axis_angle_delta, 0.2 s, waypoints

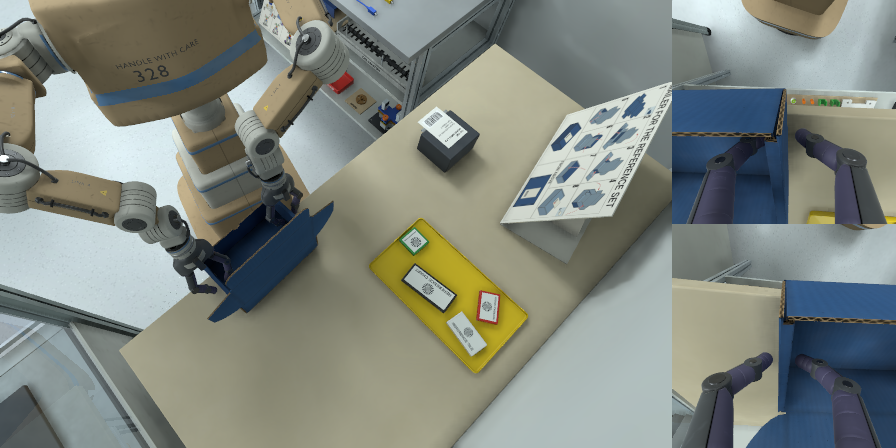R 517 -152 857, 38 12 -92, -30 96 0, 25, tips 0 -21 146, 0 21 147. L 426 72 827, 22 0 -98, -30 95 -7, 25, tips 0 21 146, 0 -21 147. Base. Camera 873 -12 1860, -33 17 -93, 48 88 -1

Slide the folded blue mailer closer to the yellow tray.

right position: -0.3 -0.1 0.0; rotation: -1.00 -0.05 -0.08 0.1; gripper: 0.5; thumb: 0.0 1.1 0.0; index: 0.0 -1.0 0.0
left position: 0.0 0.0 0.0; rotation: -0.82 -0.20 -0.53 0.6; gripper: 0.9; thumb: 0.0 -0.9 0.0; index: 0.0 0.9 0.0
base: 0.0 0.0 0.0
